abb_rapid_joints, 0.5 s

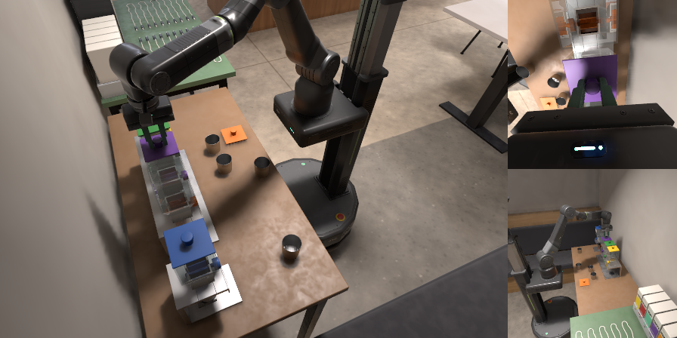R joints -24 45 50 0 83 -65, 661 196 324, 1 1 -100, 100 -2 1, 24. Torso joints 475. Base. Camera 652 853 912, -24 -61 -76, -92 39 -1
MoveAbsJ [-23.9,45.2,50.4,0.0,83.4,-65.1], vmax, fine, tool0;
g_MoveTo 24.5;
Set_torso [474.9];
Set_base [0.0,0.0,0.0];

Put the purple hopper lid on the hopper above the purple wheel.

MoveAbsJ [-23.9,45.4,50.2,0.0,83.7,-65.2], vmax, fine, tool0;
g_MoveTo 44.5;
Set_base [-0.1,0.2,0.0];
